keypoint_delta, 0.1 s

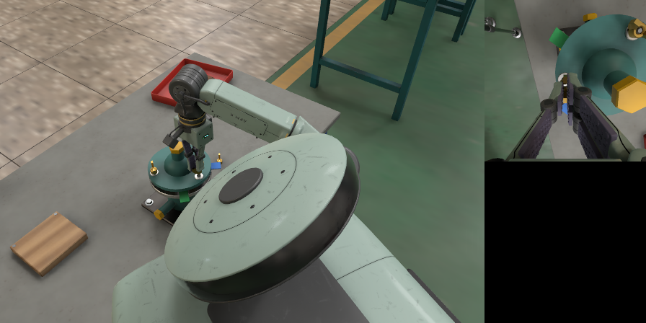R -116 804 791, 1 100 0, -72 1 69, 4. Base. Camera 1004, 0 71 70, 100 0 0

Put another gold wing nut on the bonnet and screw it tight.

R500507500497501503504501497 B500500500
